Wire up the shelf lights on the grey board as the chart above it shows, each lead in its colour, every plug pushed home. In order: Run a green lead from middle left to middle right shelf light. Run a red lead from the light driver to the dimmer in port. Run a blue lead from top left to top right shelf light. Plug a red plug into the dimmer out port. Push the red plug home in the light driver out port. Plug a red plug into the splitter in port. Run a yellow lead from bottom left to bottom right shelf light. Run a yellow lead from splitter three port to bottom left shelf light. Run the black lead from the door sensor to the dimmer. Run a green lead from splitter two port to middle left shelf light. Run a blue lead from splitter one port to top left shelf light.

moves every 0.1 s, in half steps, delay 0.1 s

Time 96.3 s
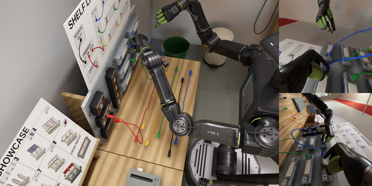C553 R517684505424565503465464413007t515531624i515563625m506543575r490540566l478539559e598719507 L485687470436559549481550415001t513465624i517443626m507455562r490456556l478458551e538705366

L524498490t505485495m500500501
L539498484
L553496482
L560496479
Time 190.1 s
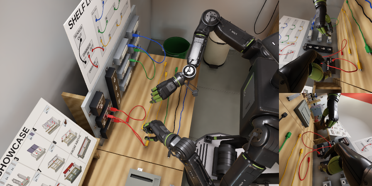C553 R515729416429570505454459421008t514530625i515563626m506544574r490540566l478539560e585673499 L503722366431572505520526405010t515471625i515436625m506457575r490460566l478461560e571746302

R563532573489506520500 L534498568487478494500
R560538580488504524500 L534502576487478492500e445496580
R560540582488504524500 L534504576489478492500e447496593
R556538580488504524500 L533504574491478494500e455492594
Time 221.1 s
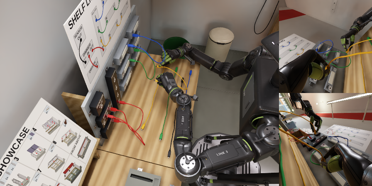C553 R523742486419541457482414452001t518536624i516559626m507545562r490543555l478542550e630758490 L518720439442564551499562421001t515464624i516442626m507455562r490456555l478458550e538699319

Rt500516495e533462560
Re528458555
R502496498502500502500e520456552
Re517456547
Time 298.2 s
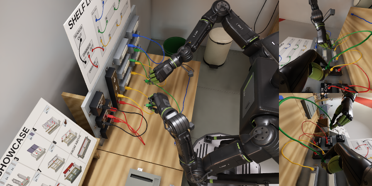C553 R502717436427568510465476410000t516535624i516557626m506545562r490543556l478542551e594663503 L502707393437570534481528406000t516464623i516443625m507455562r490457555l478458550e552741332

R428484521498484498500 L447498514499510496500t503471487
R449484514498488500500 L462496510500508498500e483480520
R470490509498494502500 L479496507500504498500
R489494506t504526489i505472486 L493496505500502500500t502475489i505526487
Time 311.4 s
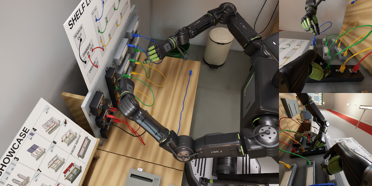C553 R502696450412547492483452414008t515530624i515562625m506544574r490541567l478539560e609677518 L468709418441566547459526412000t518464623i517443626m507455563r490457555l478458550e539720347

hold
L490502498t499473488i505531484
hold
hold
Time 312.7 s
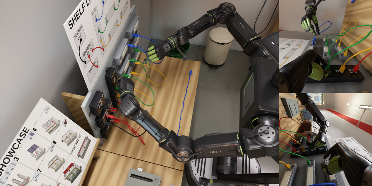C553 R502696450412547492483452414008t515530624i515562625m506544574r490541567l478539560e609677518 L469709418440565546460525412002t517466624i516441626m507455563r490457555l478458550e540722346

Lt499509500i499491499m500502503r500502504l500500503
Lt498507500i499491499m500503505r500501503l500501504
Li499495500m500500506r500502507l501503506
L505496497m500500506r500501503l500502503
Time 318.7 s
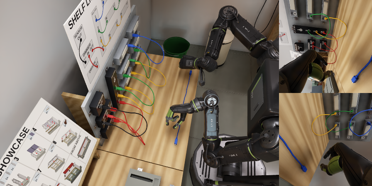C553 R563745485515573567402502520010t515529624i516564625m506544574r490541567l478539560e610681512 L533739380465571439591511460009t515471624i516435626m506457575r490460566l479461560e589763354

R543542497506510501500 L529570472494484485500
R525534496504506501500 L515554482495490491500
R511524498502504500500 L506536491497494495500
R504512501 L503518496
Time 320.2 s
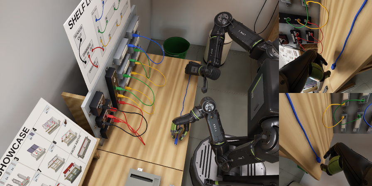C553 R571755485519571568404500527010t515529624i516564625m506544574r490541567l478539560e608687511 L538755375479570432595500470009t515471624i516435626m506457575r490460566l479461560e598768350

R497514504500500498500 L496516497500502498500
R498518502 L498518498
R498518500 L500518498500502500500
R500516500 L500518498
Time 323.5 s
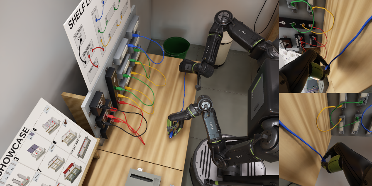C553 R558747486518571568403501525001t515537624i516559626m507545562r490542556l478542551e606681509 L528748380469570436592507462001t515465624i516442626m507455563r490457556l478458551e590764354

R471430451496474501500e500458490 L478444523505528509500
R482428438496468501500e500456488 L489442520505532505500e464482498
R489428431496466501500e504460490 L493442521503534505500t503485495i502516494e450474486
R489430429494466501500e504464490 L491444521503534505500t504482493i503519492e453474488
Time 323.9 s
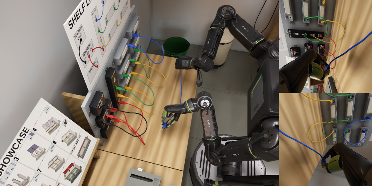C553 R552734477506573568400501507001t515537624i516559626m507546562r490543555l478542551e606674507 L523737385454571446583512445001t515465624i516442626m507455563r490457556l478458551e585761355

R489432429494464501500e506466491 L491446521504534503500t504479491i504522490e464476500
R489430431494464501500e506466489 L491446521506534503500t503482493i503518492
R488432435493466503500 L491444521506534503500t503479492i503521491e464472500
R487436443491466503500 L491446521504534503500t504476490i505524489e450464482
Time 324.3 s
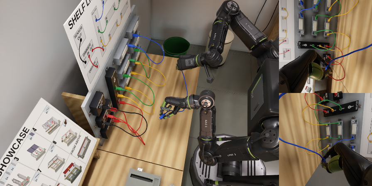C553 R548718459485576563403500477001t515537624i516559626m507546562r490543555l478542551e607664505 L520723392439570464563517424001t516465624i516443625m507455563r490457556l478458551e573754354

R483442457491466505500t503517494i502482493 L487452520504534503500t504473488i503527486e447460467
R476450474489468506500t503520492i503479491 L481458517504534503500t506471486i499530483e453462464
R472458485489468506500t504523490i504476489 L479460517502536500500t508471486i504530484e461464465
R471460491489468508500t504526489i505473488 L479460517502536500500e463464464
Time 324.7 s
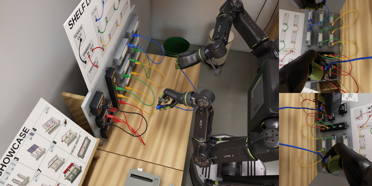C553 R543706451468580551412494453000t515537624i516559625m507546562r490543555l478542551e613663508 L516713397430570483541519411000t514464623i517443625m507455563r490457556l478458551e563745347

R473462494489468508500t505529487i506471486 L479462517504536503500e468464462
R473464494489468508500t505530485i505469484 L481464517504536501500e473466469
R471462493488468510500i505469484 L479462515504536501500
R471462493488468510500 L477462517502536502500
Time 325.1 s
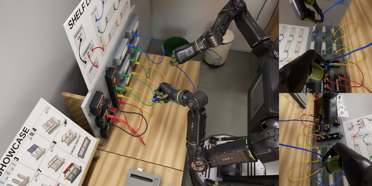C553 R535698448452581534426485434000t515538624i516559625m507545562r490543555l478542551e618667512 L511705402428570504515521403000t518464624i516443625m507455563r490457556l478458551e556737341

R469464493489470508500 L477462517502534502500
R468464495489470508500 L475462516504534501500
R464472500488472510500 L465468517504530501500t502471487i506529485
R454484507490478513500 L452476519502524500500
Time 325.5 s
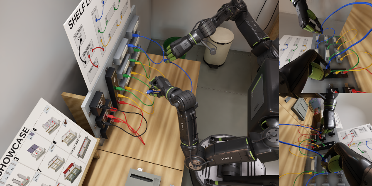C553 R527691446441580514445474421000t516538624i516559626m507545562r490543555l478542551e619671514 L505697407431569524489523403000t519464624i516443625m507455563r490457556l478458551e552730341

R447496516490484515500 L438486522502518500500
R442508521492488515500 L427492523502512498500e481458505
R440512523494490515500 L424494522502508498500e481454505
R442512521494492515500 L424494520502508500500e482450511
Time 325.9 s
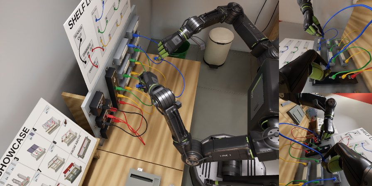C553 R514691450433574501458463417000t516538624i516559626m507545562r490543555l478542551e615678514 L490694412435569533478524406000t519464624i516443625m507455563r490457556l478458551e548720343

R452510519494494513500 L438496518502506500500t501471487e487456508
R468506513494494511500 L458496511502504500500e489464502
R483500505t504526488i505472487 L477496502
Rt503519493i503479492 L492498499t500474488i505526487
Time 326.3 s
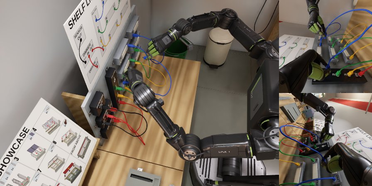C553 R504693453427568494465455418000t516538624i516559626m507545562r490543555l478542551e611684513 L477694416437569537474526407000t518465624i516443625m507455563r490457556l478458551e545712344

Rt503513496i502485495 Lt499482493i503519492m500499499l500499499
Lt498487496i502513495
hold
hold
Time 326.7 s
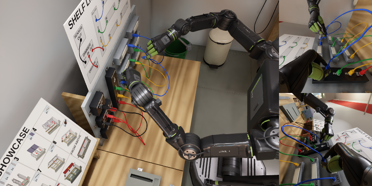C553 R504693453427568494466455417001t516537624i516559626m507545562r490543555l478542551e611684513 L477694416437569537474526407001t517465624i516443625m507454562r490457556l478458551e545712344

R502498498 Lt501486495
hold
R505498497
hold
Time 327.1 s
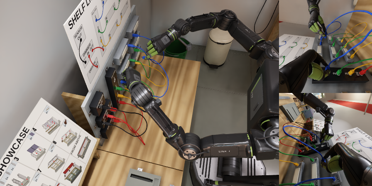C553 R504693453427568494466455417001t517536624i516559626m507545562r490543555l478542551e611684513 L477694416437569537474526407002t515466624i516443625m507454562r490457556l478458550e545712345

R502498498t501515495
hold
hold
hold
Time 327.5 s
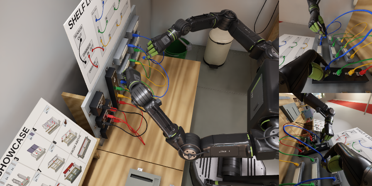C553 R504693453427568494466455417001t516537624i516559626m507545562r490543555l478542551e611684513 L477694416437569537474526407002t515466624i516443625m507454562r490457556l478458550e545712345

L498496500
L494496501
L489496504t503486495m500501501
L487498506500500498500
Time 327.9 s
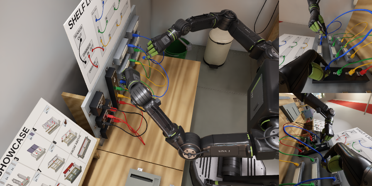C553 R504693453427568494466455417001t516537624i516559626m507545562r490543555l478542551e611684513 L476694416437569537474526407002t515466624i516443625m507454562r490457556l478458550e545712345

L487496504
L489496502
L494498501
L496498499
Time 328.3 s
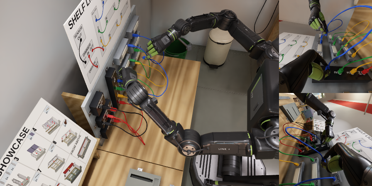C553 R504693453427568494466455417001t516537624i516559626m507545562r490543555l478542551e611684513 L472694417438569537474526407001t516465624i516443625m507455563r490457556l478458550e544708347

L496496499
L494496499
L494498499500504502500
Rt500515495 L494500499500506502500t501485495i503515494
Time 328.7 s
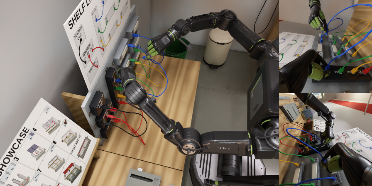C553 R504693453427568494466455417001t516537624i516559626m507545562r490543555l478542551e611684513 L471694418438569537474526407001t517465624i516443625m507455563r490457556l478458550e544707348

L492500497t501482494i503518493
L492500497502502502500t501479492i504521491
Lt501476490i504524489
L496502497500500500500t501473489i505527487
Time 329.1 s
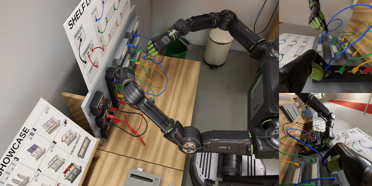C553 R504693453427568494466455417001t515537624i516559626m507545562r490543555l478542551e611684513 L470693418438568539470526408001t517465624i516443625m507455563r490457556l478458550e544706348

Lt501470486i506529484
hold
Li505530484
hold
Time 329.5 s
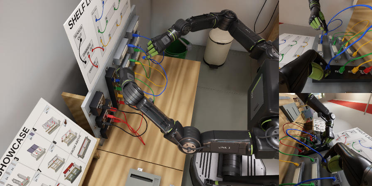C553 R504693453427568494466455417001t515537624i516559626m507545562r490543555l478542551e611684513 L470694418439568539470526408000t517464624i516443625m507455563r490457556l478458550e544706349

hold
hold
L496500497500504502500
L494502497500508502500
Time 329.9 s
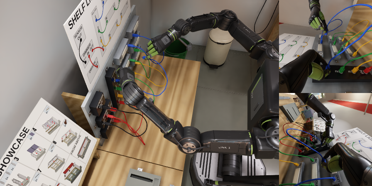C553 R504693453427568494466455417001t515537624i516559626m507545562r490543555l478542551e611684513 L470694418439568540469526409000t517464624i517443625m507455563r490457556l478458550e544705349

L492502497502508502500
L490502498502506502500
L488502500
L486502500
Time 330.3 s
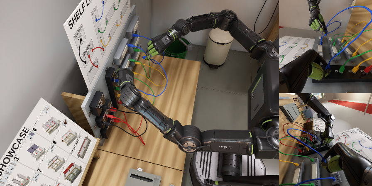C553 R504693453426568494466455417001t515537624i516559626m507545562r490543555l478542551e611684513 L470694417440567543464526410000t518464624i517443625m507455563r490457556l478458550e544704349

L484502501
L484504501t499472487
L488504500
hold
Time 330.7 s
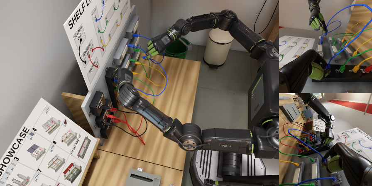C553 R504693453427568494466455417001t515537624i516559626m507545562r490543555l478542551e611684513 L468694418440567544464526410000t518464623i517443625m507455563r490457556l478458550e544702350

hold
hold
hold
hold
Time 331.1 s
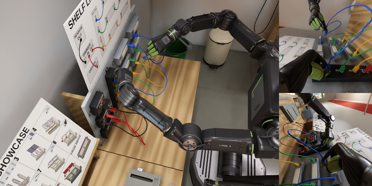C553 R505693453427568494466455417001t515537624i516559626m507545562r490543555l478542551e611684513 L468694418440567544464526410000t518464623i517443625m507455563r490457556l478458550e544702350

hold
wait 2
L494502499
L498502498
L502500498
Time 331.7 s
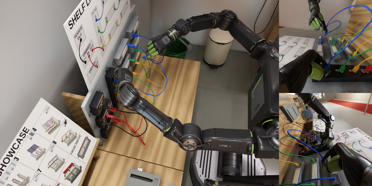C553 R504693453427568494466455417001t515537624i516559626m507545562r490543555l478542551e611684513 L468694418440567543464526410000t518464624i517443625m507455563r490457556l478458550e544703350

L504500499t499478491i504524489
L504500499t500492498i501508497
Rt502515495 Lt501501500i500499500
Lt501503500i500497500
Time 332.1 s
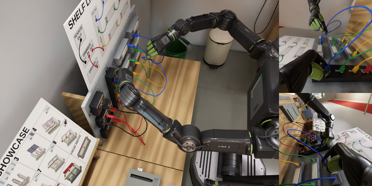C553 R504693453427568494466455417001t515537624i516559626m507545562r490543555l478542551e611684513 L469694418440567543465526410001t517465624i516442625m507455563r490457556l478458550e544704349

Lt501505500i500495500
Lt499509500i499491500m500501505r500502504l500500503
Lt498507500m500501504l500501504
Li499495500m500501508r500502507l501503506
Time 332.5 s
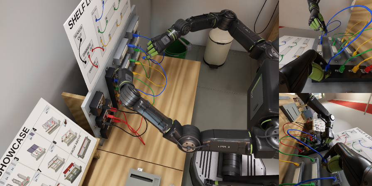C553 R504693453427568494466455417001t515537624i516559626m507545562r490543555l478542551e611684513 L469694418440567543465526410011t517472624i516435625m507456565r490458557l478458552e544704349

Li500499500l500502503
Lm500499504r500500502l501502504
L505496497t499500501i500501500m500500502r500500502
L507494495m500500502r500500502l501501503
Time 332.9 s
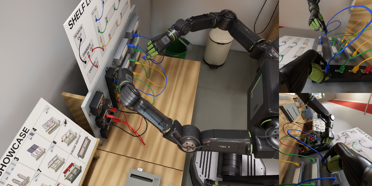C553 R504693453427568494466455417001t515537624i516559626m507545562r490543555l478542551e611684513 L469694418440567543465526410015t516474624i515432625m507456571r490459563l478461557e544704349

L513490492r500501503
L523482485m499500502r500500502
R499496494502500500500 L532476479500498500500t500495500i500505500
R486492484506496501500 L540476468505494497500t501491498i501508498
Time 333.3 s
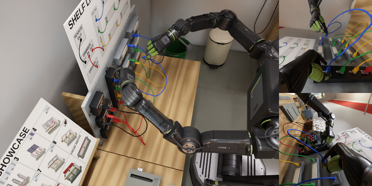C553 R504693453427568494466455417001t515537624i516559626m507545562r490543555l478542551e611684513 L472691416440567543465526410014t515474625i515432626m506457573r490460565l479461559e544706346

R472488471510494504500 L544478454509490495500t500496500i500504500
R454484456512492504500e442486458 L545484436513488494500t500490497i501510497m500500499r500500499l500500499
R441480450514490502500e430484444 L542486426517488495500t499502500i499498500m500500501r500501500l500500501
R440484456512492502500t503517494i503484494e436490443 L535486433517490497500i499498501
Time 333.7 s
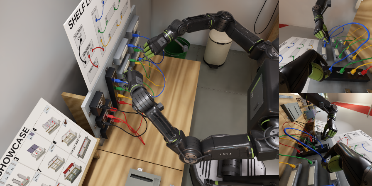C553 R496690446425567495471461413001t515537624i516559626m507545562r490543555l478542551e600681504 L482687405438566543473534410001t515465623i516441624m506457573r490459565l479461559e546717336

R448490469508496501500t503520492i503481492m500500501e447498449 L524488451514494500500i499495502m500500501r500500501l500500501
R466492486504498501500t503523490i504478490 L514492476508498499500t500502501
R482496499502498500500t504526489i505475489 L507496493
R493496503t503524490i504476490 L504498501500500500500
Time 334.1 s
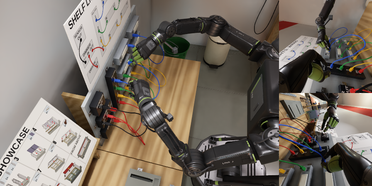C553 R485688440426567496474466410000t516537624i516559626m507545563r490543555l478542551e592681496 L486685396437562546477542412007t515470624i515437626m506457575r490460566l479461560e548721331

Rt502515494i502484494m500500499
Rt502514495i502485495 L502496498
hold
hold
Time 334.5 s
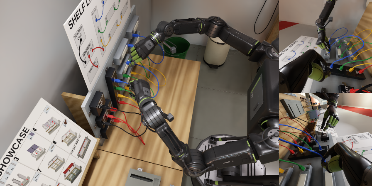C553 R485688441425567496475466409000t515537624i516559626m507545562r490543555l478542551e591681496 L486685396437562546477542412007t515469624i515437626m506457575r490460566l479461560e548721331

hold
R504498503
R503498505 L504498503
hold
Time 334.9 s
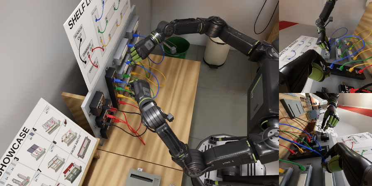C553 R485688441425566496475466409000t515537624i516560626m507545562r490543555l478542551e591682496 L486685396437562546477542412007t515469624i515437626m506457575r490460566l479461560e548721331

hold
hold
R498498502
R493496503500498500500
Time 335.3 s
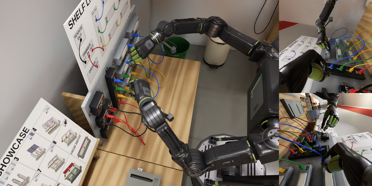C553 R484688441425566496475466409000t515537624i516560626m507545562r490543555l478542551e591682496 L486685397437562546477542412007t515469624i515437626m506457575r490460566l479461560e548721331

R489496504500496498500
R487496506500496498500
R489498504500496500500
R491496503
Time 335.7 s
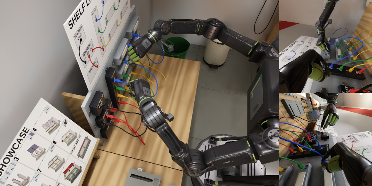C553 R481688442426567494477466409000t515537624i516560626m507545562r490543555l478542551e589683493 L486685397437562546477542412007t515469624i515437626m506457575r490460566l479461560e548721331

R496498501
R496496501
R495496503500498500500
R497498504
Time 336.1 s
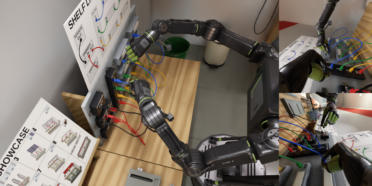C553 R480688443426567493478466408000t516537624i516560626m507545562r490543555l478542551e587683491 L487685396437562546477542412007t515469624i515437626m506457575r490460566l479461560e548721331

R497500506500496502500t502518493i503482493m500500501
R495500507500496502500t503521491i504479491
R493500507500498502500t503524490i504476490
R495502505502498502500t503526488i503473487
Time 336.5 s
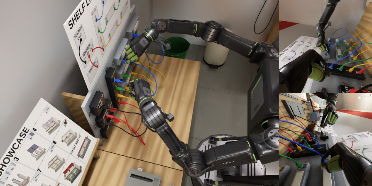C553 R479687443426566491481466408000t517538624i520559626m507545563r490543555l478542551e586684489 L487685397437562546477542412007t515469624i515437626m506457575r490460566l479461560e548721331

Rt502529486i501470485
R497500504t504530485i505469484
hold
hold
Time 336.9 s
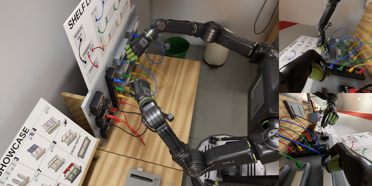C553 R479688443426566490482466408000t516538624i516559626m507545563r490543555l478542551e586685489 L487685396437562546477542412007t515469624i515437626m506457575r490460566l479461560e548721331

hold
R497500506500498502500
R495500507500496502500
R492502509502496502500
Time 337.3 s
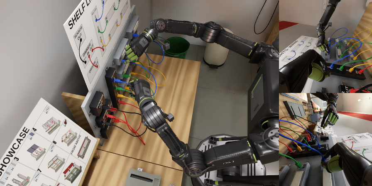C553 R479687443425566488485466407000t517538624i516559626m507545563r490543555l478542551e585685488 L487685396437562546477542412007t515469624i515437626m506457575r490460566l479461560e548721331

R491502509502496502500
R488502510
R488504512t501529486
R486504512
